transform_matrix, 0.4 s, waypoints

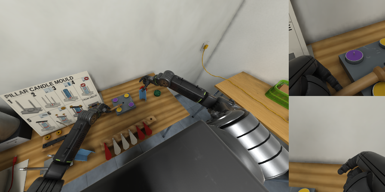R 525 -224 167, 16 62 -76, 97 -25 0, 52, tips 13 -5 104, 12 83 105, 5 36 62, -8 34 56, -18 33 50. L 528 34 30, -5 -49 -87, -100 1 5, 3, tips 13 -28 104, 14 -51 105, 6 -37 58, -8 -33 52, -17 -33 47. Base. Head -27 54. Camera 119 -35 655, 53 -27 -81, -46 -89 0
right matrix: 0.195 0.967 0.163 0.525 0.740 -0.254 0.623 -0.224 0.644 -0.001 -0.765 0.167; gripper: 0.052; thumb: 0.013 -0.005 0.104; index: 0.012 0.083 0.105; middle: 0.005 0.036 0.062; ring: -0.008 0.034 0.056; little: -0.018 0.033 0.050
left matrix: 0.014 -0.999 -0.050 0.528 -0.871 0.012 -0.490 0.034 0.490 0.050 -0.870 0.030; gripper: 0.003; thumb: 0.013 -0.028 0.104; index: 0.014 -0.051 0.105; middle: 0.006 -0.037 0.058; ring: -0.008 -0.033 0.052; little: -0.017 -0.033 0.047
base: 0.000 0.000 0.000
head: -0.480 0.935

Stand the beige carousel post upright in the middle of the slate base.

right index: 0.012 0.083 0.106
left matrix: 0.014 -0.999 -0.050 0.528 -0.871 0.012 -0.491 0.033 0.490 0.050 -0.870 0.040; gripper: 0.000; thumb: 0.014 -0.040 0.101; index: 0.015 -0.039 0.101; middle: 0.006 -0.037 0.054; ring: -0.008 -0.033 0.050; little: -0.017 -0.033 0.045
